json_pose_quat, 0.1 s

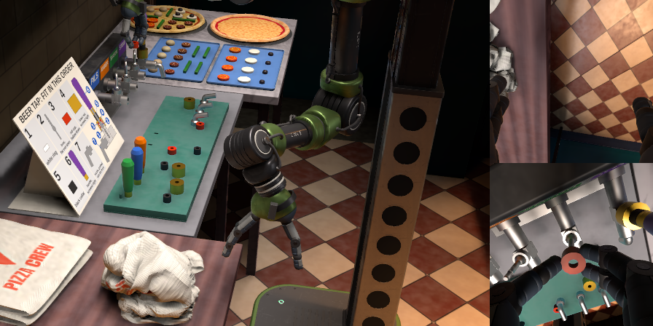R 698 -363 193, -1 -1 -100, -31 -95 1, 17, tips 0 -17 145, 12 17 146, -12 17 146. L 183 516 103, 10 17 -98, -100 -1 -10, 126, tips 0 75 145, 12 -74 147, -12 -74 147. Base. Camera 107 1697 994, 9 -86 -50, -99 -14 6
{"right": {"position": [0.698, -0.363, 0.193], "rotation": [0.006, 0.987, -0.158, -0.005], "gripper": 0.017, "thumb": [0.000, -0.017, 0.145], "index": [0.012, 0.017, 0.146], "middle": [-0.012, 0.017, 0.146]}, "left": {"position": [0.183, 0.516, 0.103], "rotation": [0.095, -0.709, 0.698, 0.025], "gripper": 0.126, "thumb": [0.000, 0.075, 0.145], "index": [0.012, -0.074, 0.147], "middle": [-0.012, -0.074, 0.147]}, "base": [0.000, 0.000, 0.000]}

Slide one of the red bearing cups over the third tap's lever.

{"right": {"position": [0.698, -0.362, 0.190], "rotation": [0.006, 0.987, -0.158, -0.004], "gripper": 0.002, "thumb": [0.000, -0.012, 0.143], "index": [0.012, 0.013, 0.146], "middle": [-0.012, 0.013, 0.145]}, "left": {"position": [0.183, 0.515, 0.103], "rotation": [0.094, -0.709, 0.698, 0.026]}}
